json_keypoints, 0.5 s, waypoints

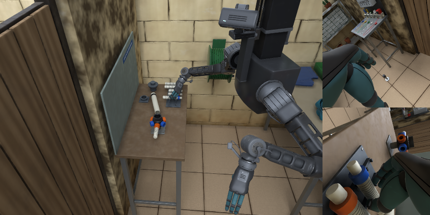R 347 -597 846, 57 -16 -80, 29 96 1, 33, tips 15 23 124, 20 71 125, 5 71 125, -12 71 122. L 345 529 1163, 5 1 -100, -60 -80 -3, 96, tips 15 12 123, 21 -106 124, 4 -106 125, -13 -107 122. Base. Camera 679 1019 2054, -11 -77 -62, -98 18 -4
{"right": {"points": [278.0, -577.4, 942.5, 338.9, -622.2, 845.7, 354.1, -571.4, 846.2], "thumb": [14.8, 22.6, 124.4], "index": [20.4, 70.6, 125.4], "middle": [4.5, 70.7, 124.9], "ring": [-12.2, 71.4, 121.7]}, "left": {"points": [338.9, 528.0, 1282.7, 309.9, 482.5, 1160.8, 379.6, 575.1, 1164.8], "thumb": [15.0, 12.0, 123.1], "index": [21.1, -105.6, 124.2], "middle": [4.0, -106.2, 125.3], "ring": [-12.6, -106.9, 121.5]}, "base": [0.0, 0.0, 0.000]}

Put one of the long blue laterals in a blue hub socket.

{"right": {"points": [284.0, -578.6, 934.5, 348.4, -611.6, 837.8, 356.4, -584.8, 838.1], "thumb": [14.9, 27.2, 124.5], "index": [21.2, 62.1, 125.5], "middle": [3.6, 63.6, 125.3], "ring": [-12.2, 60.6, 121.7]}}
